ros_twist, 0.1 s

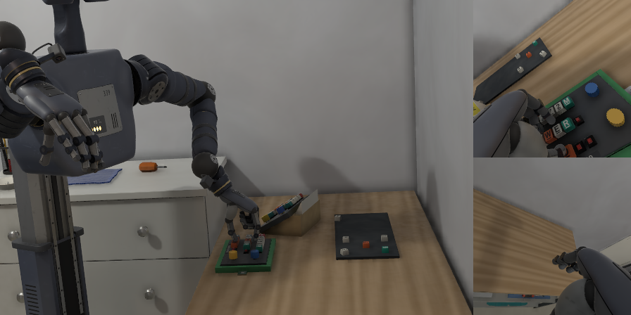R 433 -431 441, 0 0 -100, 100 0 0, 96, tips 15 -12 123, 21 106 124, 4 106 125, -13 107 122, -28 104 102. L 275 331 49, -2 -8 -100, -91 -42 5, 20, tips 14 -23 123, 15 -72 125, 6 -44 74, -10 -40 66, -21 -39 59. Base. Camera 1296 -1282 675, -53 83 -21, 85 52 -7

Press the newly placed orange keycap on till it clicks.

right_twist: {linear: {x: 0.000, y: 0.000, z: 0.000}, angular: {x: 0.00, y: 0.00, z: 0.00}}
right_gripper: {position: 0.096}
right_thumb: {thumb_x: 0.000, thumb_y: 0.000, thumb_z: 0.000}
right_index: {index_x: 0.000, index_y: 0.000, index_z: 0.000}
right_middle: {middle_x: 0.000, middle_y: 0.000, middle_z: 0.000}
right_ring: {ring_x: 0.000, ring_y: 0.000, ring_z: 0.000}
right_little: {little_x: 0.000, little_y: 0.000, little_z: 0.000}
left_twist: {linear: {x: 0.000, y: 0.000, z: 0.000}, angular: {x: 0.00, y: 0.00, z: 0.00}}
left_gripper: {position: 0.022}
left_thumb: {thumb_x: 0.000, thumb_y: 0.000, thumb_z: 0.000}
left_index: {index_x: 0.000, index_y: 0.000, index_z: 0.000}
left_middle: {middle_x: 0.000, middle_y: 0.000, middle_z: 0.000}
left_ring: {ring_x: 0.000, ring_y: 0.000, ring_z: 0.000}
left_little: {little_x: 0.000, little_y: 0.000, little_z: 0.000}
cmd_vel: {linear: {x: 0.000, y: 0.000}, angular: {z: 0.00}}
